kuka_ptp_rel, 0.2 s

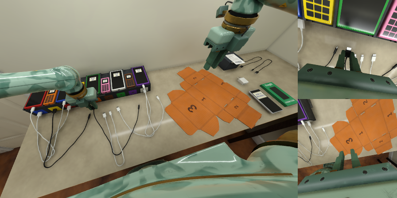R joints 127 71 -95 121 152 -128 97, 408 -327 1033, 0 -1 -100, 1 -100 1, 21. L joints 107 38 -115 103 111 -79 86, 501 187 816, 1 0 -100, -1 -100 0, 15. Torso joints 245. Base. Camera 175 -20 1267, 54 -16 -83, -28 -96 0

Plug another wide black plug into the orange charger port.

R: PTP_REL {A1 -0.02, A2 0.04, A3 0.01, A4 -0.01, A5 -0.02, A6 0.01, A7 -0.05}
L: PTP_REL {A1 -2.45, A2 -1.16, A3 0.29, A4 -3.11, A5 -1.94, A6 1.77, A7 -1.74}
L: GRIP(7.1)
